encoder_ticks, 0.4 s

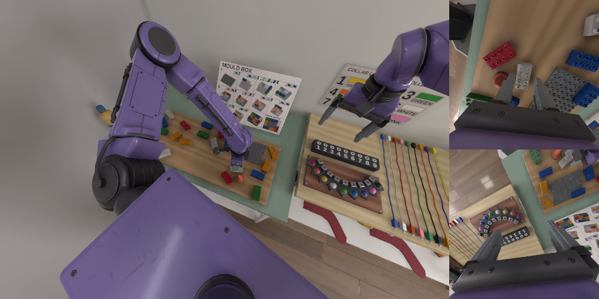R joints 135 10 49 77 114 93 -163, 537 -56 355, 0 0 -100, 0 100 0, 94. L joints 120 34 30 125 -78 -49 31, 374 183 63, 0 0 -100, 87 50 0, 41. Torso joints 762. Base. Head 38 59. Camera 103 41 704, 40 31 -86, 61 -79 0
3588,2162,2601,2928,3341,3107,188,94,3410,2438,2387,3468,1155,1487,2398,41,762,0,0,2048,2479,2722

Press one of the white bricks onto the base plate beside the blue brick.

3587,2162,2601,2928,3341,3106,189,94,3407,2434,2385,3472,1148,1492,2413,41,762,0,0,2048,2479,2722
